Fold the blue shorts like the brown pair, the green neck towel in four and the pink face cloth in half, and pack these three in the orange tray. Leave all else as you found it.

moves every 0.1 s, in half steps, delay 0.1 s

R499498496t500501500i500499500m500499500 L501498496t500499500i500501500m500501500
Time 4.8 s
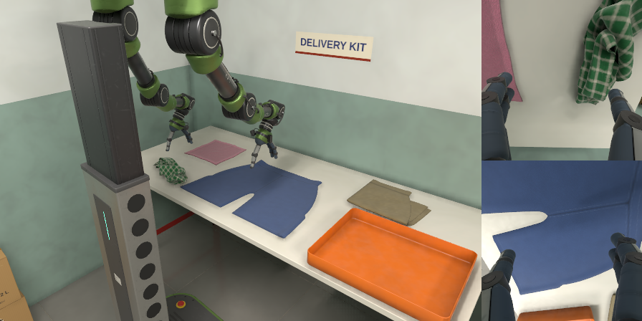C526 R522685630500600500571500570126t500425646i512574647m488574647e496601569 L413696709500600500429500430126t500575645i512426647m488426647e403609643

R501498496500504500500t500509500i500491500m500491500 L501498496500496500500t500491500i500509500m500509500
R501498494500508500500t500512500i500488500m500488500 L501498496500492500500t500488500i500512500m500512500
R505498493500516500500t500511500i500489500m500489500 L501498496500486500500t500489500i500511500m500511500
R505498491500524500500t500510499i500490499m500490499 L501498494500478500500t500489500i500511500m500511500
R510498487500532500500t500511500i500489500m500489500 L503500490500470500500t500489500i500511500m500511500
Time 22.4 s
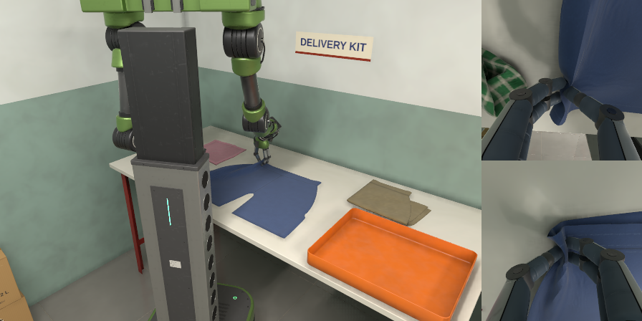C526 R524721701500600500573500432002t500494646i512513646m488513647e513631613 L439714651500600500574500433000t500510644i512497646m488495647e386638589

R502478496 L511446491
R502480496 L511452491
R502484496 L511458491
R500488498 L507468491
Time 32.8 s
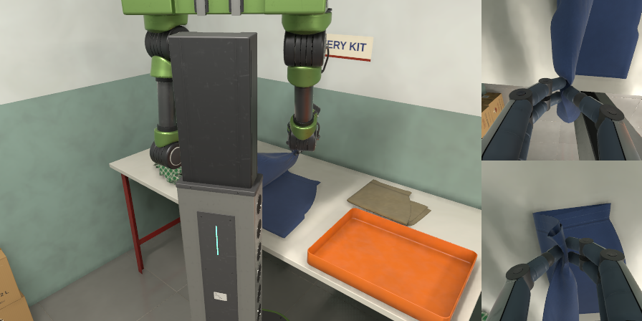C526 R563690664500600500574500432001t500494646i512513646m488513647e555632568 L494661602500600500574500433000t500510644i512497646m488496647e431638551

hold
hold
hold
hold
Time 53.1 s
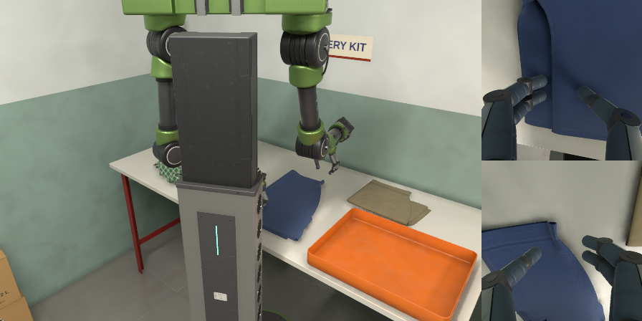C526 R596702640500600500573500432056t500463645i512536646m488536646e562635556 L511723595495600503583505444042t500530646i512472647m488472647e432639556

Lt500495500i500505500m500505500
L503500494t500495500i500505500m500505500
L503500494t500495500i500505500m500505500
L503500494t500495500i500505500m500505500
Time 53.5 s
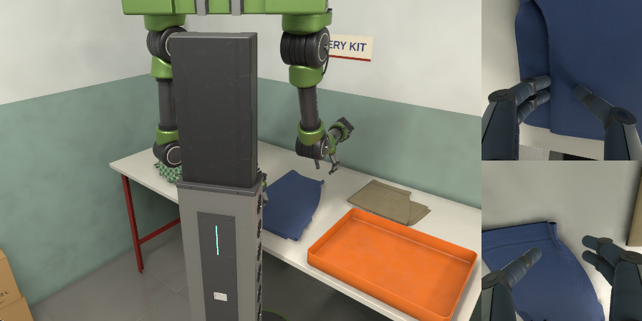C526 R596702640500600500573500432056t500463645i512536646m488536646e562635556 L512723594495600503583505444030t500525646i512478647m488477647e432639556

L502500496t500495500i500505500m500505500
L502500496t500494500i500505500m500505500
L504500497t500494500i500505500m500505500
L505498495t500494500i500505500m500505500
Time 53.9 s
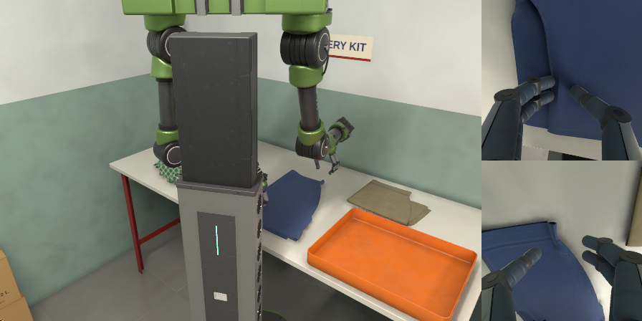C526 R596702640500600500573500432056t500463645i512536646m488536646e562635556 L512723594495600503583505444019t500520646i512483647m488483647e432639557

Lt500494500i500506500m500505500
L502500496t500493500i500506500m500505500
Lt500493499i500506500m500505500
L500500498t500493499i500506500m500505500
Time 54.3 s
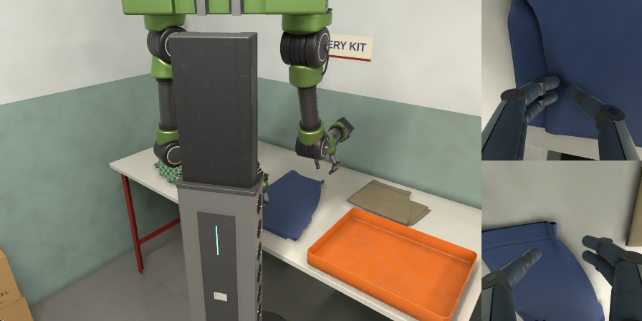C526 R596702640500600500573500432056t500463645i512536646m488536646e562635556 L513723593495600503583505444007t500513646i512489647m488489647e432639557

Lt500493500i500506500m500506500
Lt500494500i500506500m500506500
L498500498t500494499i500507499m500506499
Lt500497499i500507499m500507499
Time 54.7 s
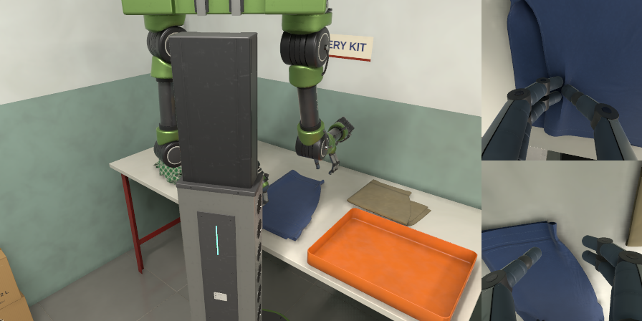C526 R596702640500600500573500432056t500463645i512536646m488536646e562635556 L513722593495600503583505444000t500508647i512493648m488493647e432639557

Lt500491496i500508496m500506497
Lt500481490i500515492m500513493
Lt500472483i500522487m500519489
Lt500471482i500523487m500521488
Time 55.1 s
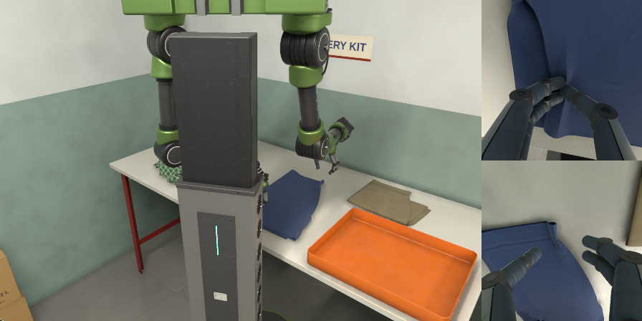C526 R596702640500600500573500432056t500463645i512536646m488536646e562635557 L513722593495600503583505444000t500506646i512496647m488497646e432639557

Lm500520489
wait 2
L498500498
L496496499
L496492499
L496490501
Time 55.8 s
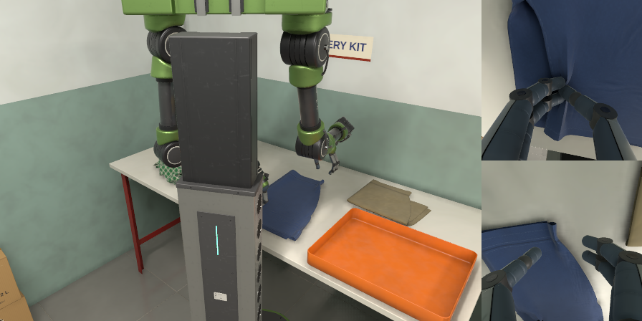C526 R596702640500600500573500432056t500463645i512536646m488536646e562635557 L513722593495600503583505444000t500505645i512496647m488498646e432639557

L496488501
L496486501
L496486501t500475484
L496490499
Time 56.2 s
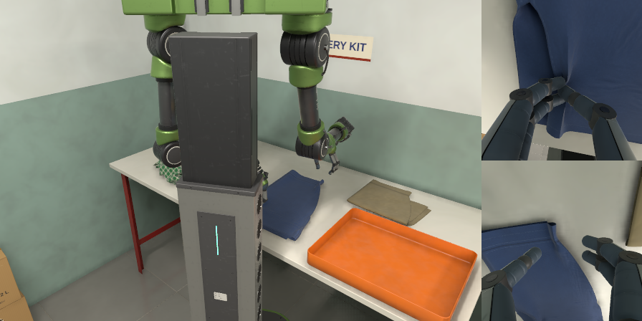C526 R596702640500600500573500432056t500463645i512536646m488536646e562635556 L513720594495600503583505444000t500503645i512496647m488500645e432639557

hold
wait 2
L498498500
L496498501
L491498505
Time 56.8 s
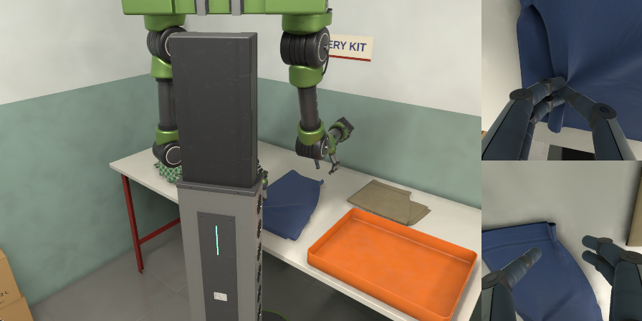C526 R596702640500600500573500432056t500463645i512536646m488536646e562635556 L513719594495600503583505444000t500503645i512496647m488500645e431639556

L487500506
L485500510
L482500512
L482500514
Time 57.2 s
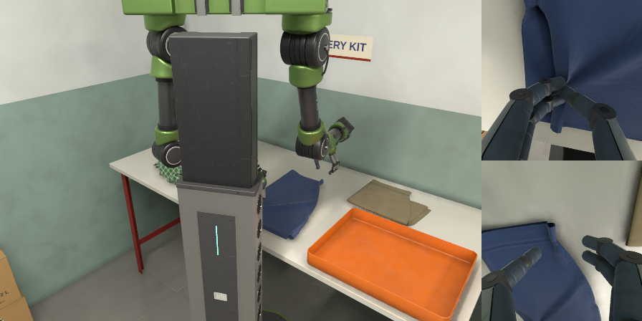C526 R596702640500600500573500432056t500463645i512536646m488536646e562635556 L511719595495600503583505444000t500503645i512496647m488500645e431639556

L482502512
L482504512
L482506512
L485508510
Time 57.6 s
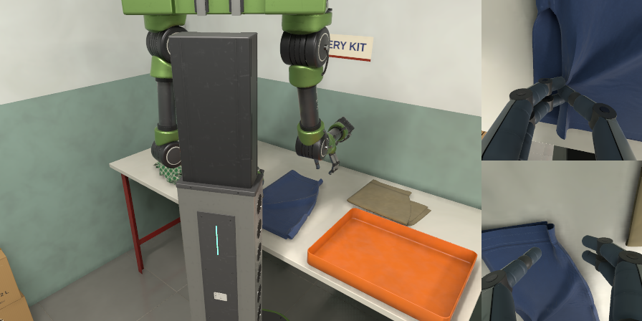C526 R596702640500600500573500432056t500463645i512536646m488536646e562635556 L508720598496600503583505444000t500503645i512496647m488500645e431639555

L487508508
L491508505
L494506503
L496504501
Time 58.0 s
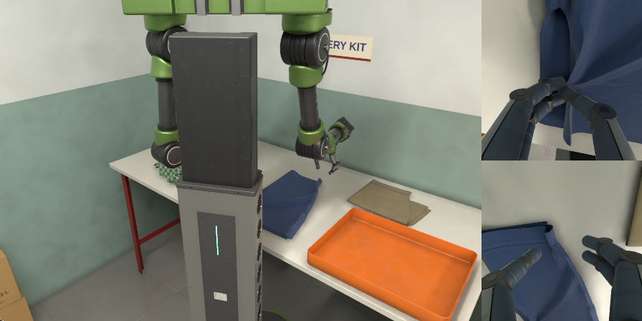C526 R596702640500600500573500432056t500463645i512536646m488536646e562635556 L506721599495600502583505444000t500503645i512496647m488500645e431639555

hold
hold
L498500500
hold
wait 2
